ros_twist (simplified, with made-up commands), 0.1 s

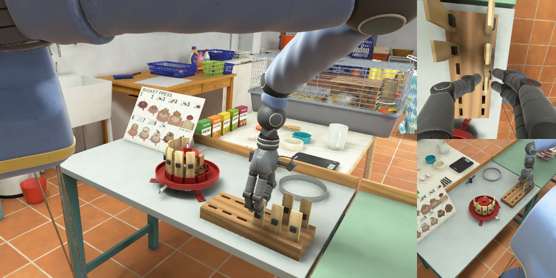R 613 -345 915, -6 -2 -100, -95 -29 6, 21, tips 0 -22 176, 15 21 178, -15 21 179. Base. Camera -22 -906 1415, 58 74 -34, 80 -60 4

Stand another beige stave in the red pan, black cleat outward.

twist: {linear: {x: 0.000, y: 0.000, z: 0.000}, angular: {x: 0.00, y: 0.00, z: 0.00}}
gripper: {position: 0.011}
thumb: {thumb_x: 0.000, thumb_y: 0.000, thumb_z: 0.000}
index: {index_x: 0.000, index_y: -0.006, index_z: 0.009}
middle: {middle_x: 0.000, middle_y: -0.006, middle_z: 0.009}
cmd_vel: {linear: {x: 0.000, y: 0.000}, angular: {z: 0.00}}
